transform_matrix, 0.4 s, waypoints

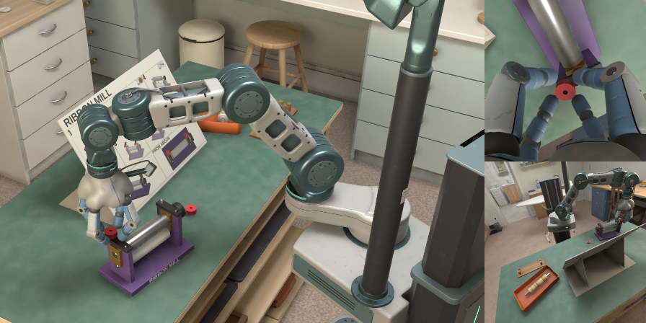R 379 515 135, 0 0 -100, -45 89 0, 34, tips 0 -27 158, 27 0 157, 0 26 157, -27 0 157. Base. Camera -579 1028 1090, 59 -55 -59, -67 -74 2
matrix: -0.891 -0.454 -0.001 0.379 -0.454 0.891 0.000 0.515 0.001 0.000 -1.000 0.135; gripper: 0.034; thumb: 0.000 -0.027 0.158; index: 0.027 0.000 0.157; middle: 0.000 0.026 0.157; ring: -0.027 0.000 0.157
base: 0.000 0.000 0.000

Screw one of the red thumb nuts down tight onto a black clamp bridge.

matrix: -0.177 -0.984 0.000 0.379 -0.984 0.177 -0.003 0.515 0.003 0.000 -1.000 0.135; ring: -0.026 0.000 0.157
